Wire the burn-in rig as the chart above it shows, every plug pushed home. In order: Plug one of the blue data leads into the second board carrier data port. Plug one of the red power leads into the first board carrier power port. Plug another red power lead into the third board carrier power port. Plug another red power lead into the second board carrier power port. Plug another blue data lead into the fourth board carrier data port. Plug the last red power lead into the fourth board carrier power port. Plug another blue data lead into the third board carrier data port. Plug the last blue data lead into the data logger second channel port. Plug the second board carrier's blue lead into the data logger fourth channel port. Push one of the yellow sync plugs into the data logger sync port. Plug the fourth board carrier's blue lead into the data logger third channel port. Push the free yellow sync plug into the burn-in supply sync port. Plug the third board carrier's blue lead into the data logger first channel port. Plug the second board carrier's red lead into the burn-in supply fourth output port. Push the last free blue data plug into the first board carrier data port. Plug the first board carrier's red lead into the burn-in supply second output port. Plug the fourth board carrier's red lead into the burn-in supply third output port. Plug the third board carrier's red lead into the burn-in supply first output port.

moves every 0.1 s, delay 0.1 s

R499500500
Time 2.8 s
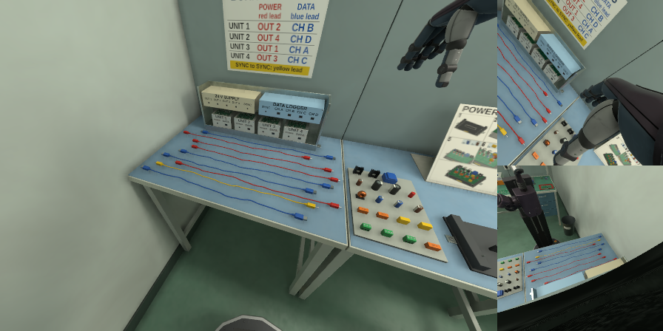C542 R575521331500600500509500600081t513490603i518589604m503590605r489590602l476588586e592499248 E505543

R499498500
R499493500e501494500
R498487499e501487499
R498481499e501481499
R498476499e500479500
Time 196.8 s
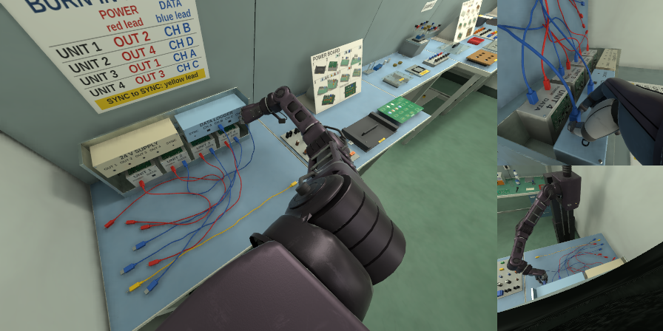C555 R495624396457568560418500442003t513529604i513552605m505538553r491536547l482535543e555591323 E455555

hold
hold
R499500502500501500500
hold
hold
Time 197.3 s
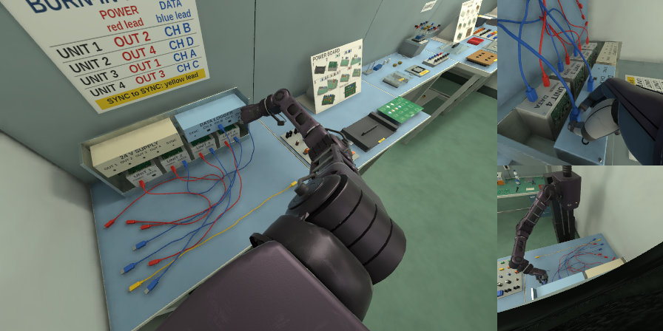C555 R495624396459567562416500445003t513530604i513553605m505538553r491536547l482535543e556591323 E455555

R500500504t501517494i503482494
R500500506t503525488i505474488r500500501
R499500508t503527487i505472487
R497500509i505471486
R496501509i505472486r500501500
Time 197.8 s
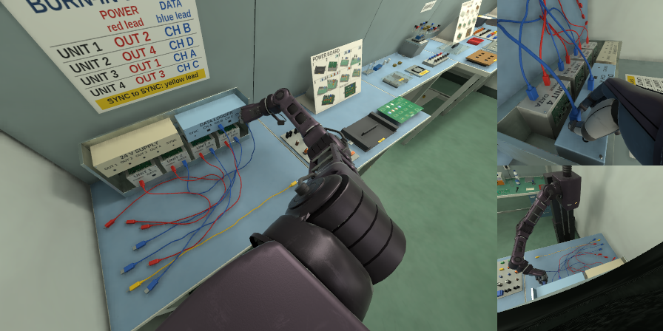C555 R495624398459567562416499445002t513531604i514553605m505538553r491536547l482535543e554591325 E455555

R495500510
R495501512
R494501513
R495501511
R497501509
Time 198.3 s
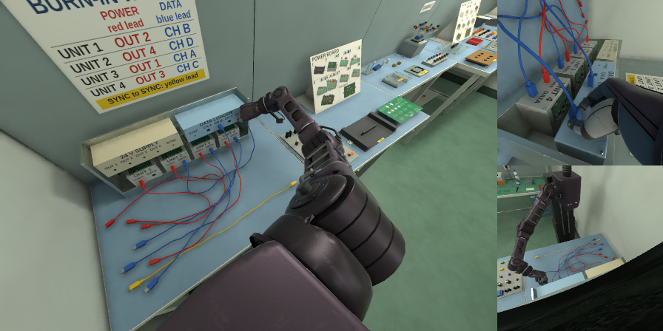C555 R494624401459567562417499445001t516532603i513555605m505538553r491537547l482535543e550590327 E455555

R500501504
R500501501
R500501498
R500500495
R500500495
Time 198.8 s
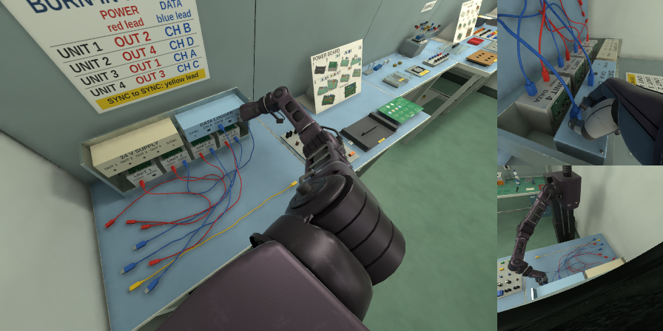C555 R495624399459567562416500445001t514532603i513555605m505538553r491537547l482535543e553591324 E455555

hold
hold
Rt503520491i504477491
Rt501507498i501492498
Rt500499500i499501500
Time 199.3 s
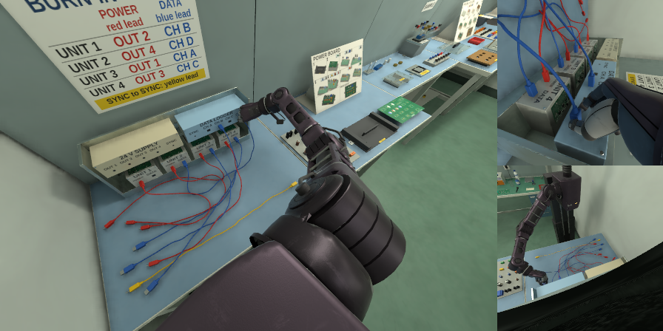C555 R495624398459566563416500446002t514532603i515554606m505538553r491537547l482535543e554591323 E455555

Rt499497500i498503500
Rt500496500i499505500
Rt500491500i500506500m500498503r500498503l500500502
Rt500491500i500502499m500498506r500499503l500499502
Ri500499500m500499507r500499504l501498505
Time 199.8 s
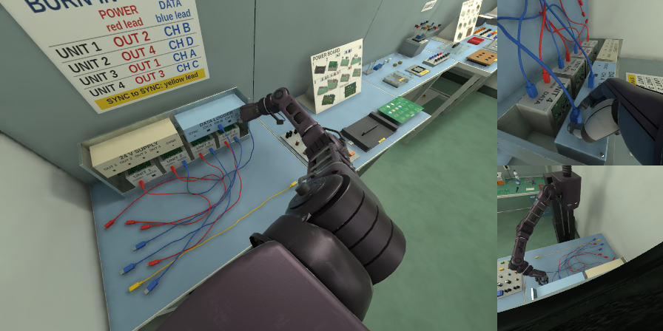C555 R495624398459567562416500446009t513527604i512559606m505537553r492536548l482535543e554591324 E455555

R500499498i500498500m500500505l500499503
R503496493t500499500m500500502r500498503
R508492487t500500501m500500502r500498503l500500501
R515490477500504500500l500500501
R520490469500509500500r500500502
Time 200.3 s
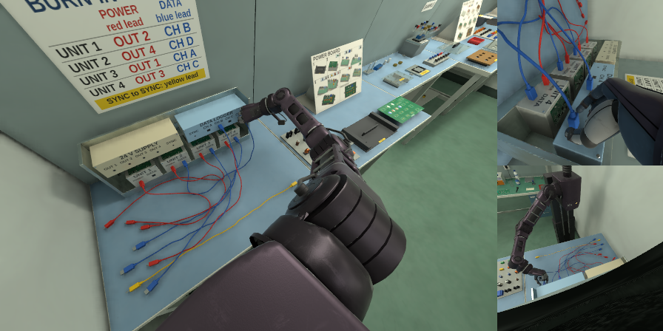C555 R497622395460567563416500446015t513520604i513559606m505536561r492533553l482533547e562591319 E455555

R519495468500513500500m500501501l500500501
R516502473500517500500m500501501l501500501
R513507477500519500500r500500501l501500501
R512508478500519500500l501500501
R512508479500518500500l500500501
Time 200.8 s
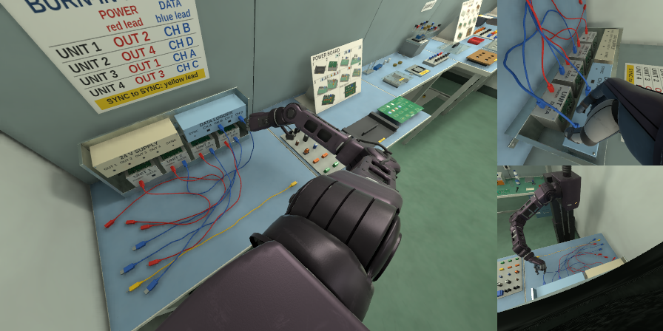C555 R507622381479566572404500473015t513520605i513559606m505537562r492534555l482533549e580588305 E455555

R512508479500518500500
R513508479500519500500
R513509479500520500500
R514510480500520500500
R514511480500520499500
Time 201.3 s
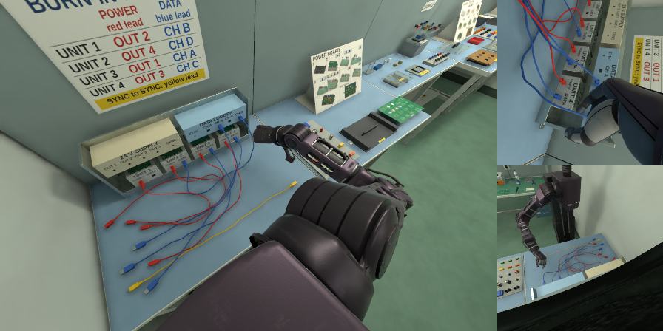C555 R514626371502566575400499504015t513520605i513559606m505537562r492533556l482533549e580599290 E455555

R515513479500520499500
R515514479500519500500
R517518478500519500500
R519521477500519499500e470522454
R520522476500519499500e471516456
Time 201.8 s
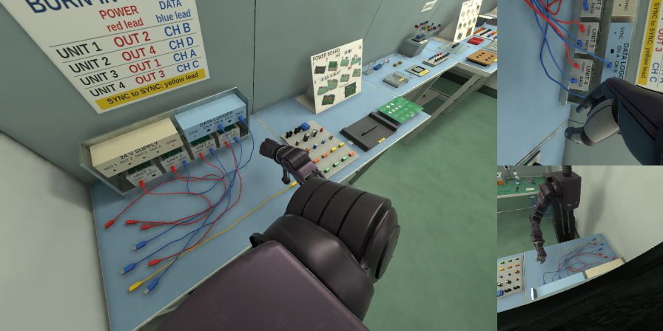C555 R524633360528567569408499539015t513520605i513559606m505537562r492533556l482533550e570615268 E455555

R521522475500519499500e480508460
R522521473500520499500e490500464
R523520471500520500500e495496467
R524520471500519500500e497494469
R525522475500517499500e498493475
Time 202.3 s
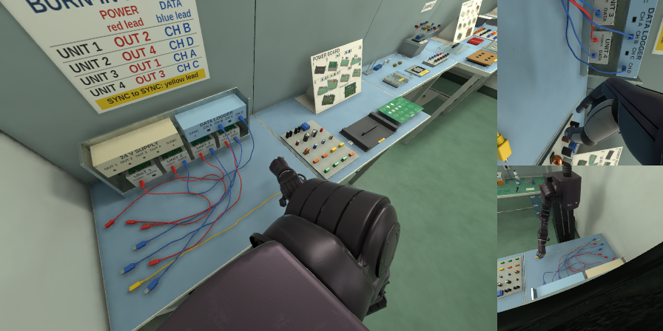C555 R539646344553567553430499571015t513520605i513559606m505537562r492533556l482533550e560617243 E455555

R520523486500512499500e503494488
R514521498e507496501
R507513503500502500500e506498504
R502505501e503500502
Re501500501
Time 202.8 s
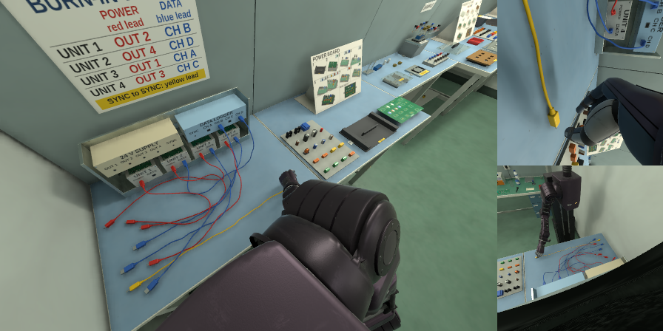C555 R547655339560567544441499581015t513520605i513559606m505537562r492533556l482533550e562616241 E455555

hold
R499501500
R501508502499502500500e501501504
R503514503499504500500e501502508
R503515502e501502507
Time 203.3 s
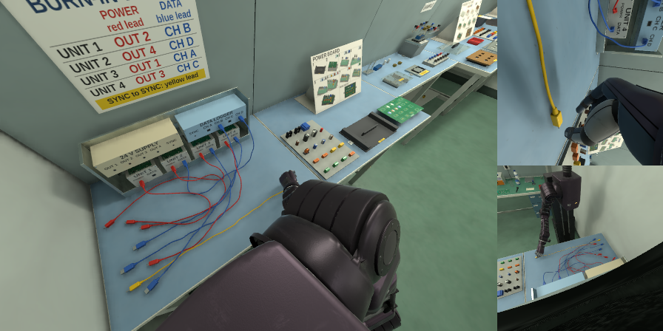C555 R548657339560567543442500581015t513520605i513559606m505537562r492533556l482533550e562616242 E455555

R501513501500502500500e501502505
R499510500e502501505
R499507500e503499504
hold
R499501500
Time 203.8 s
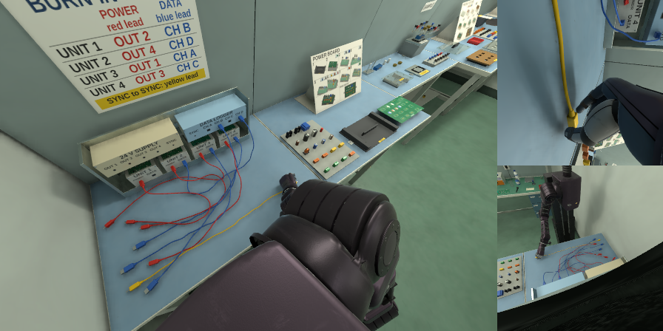C555 R549663339562567541445500583015t513520605i513559606m505537562r492533556l482533550e563616244 E455555

hold
hold
hold
R499500500
R498500501
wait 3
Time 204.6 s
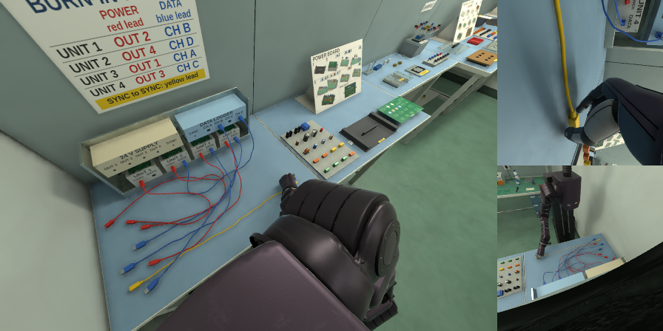C555 R549664340562567541445500583015t513520605i513559606m505537562r492533556l482533550e563616245 E455555

Rt500506500i500494500
hold
Rt500506500i501494500
Rt500506500i501494500
Rt500505500i501494500
Rt499505500i500494500
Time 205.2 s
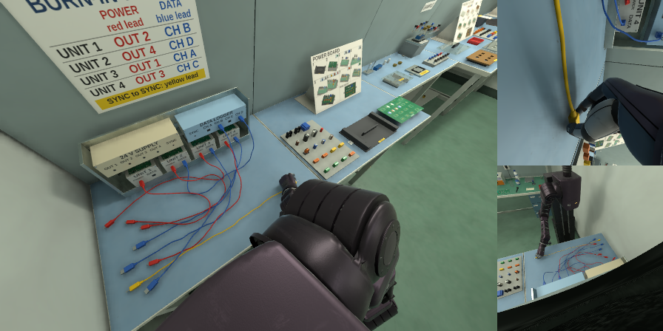C555 R549664340562567541445500583004t513528605i513551606m505537562r492533556l482533550e563616245 E455555

Rt500503499i500496499
Rt501509497i501491497m500500499r500500499l500500499
Rt502515494i503486494m500500497r500500497l501500498
Rt502516494i503485494
R499498500t502517494i503484494m500500497l501500498
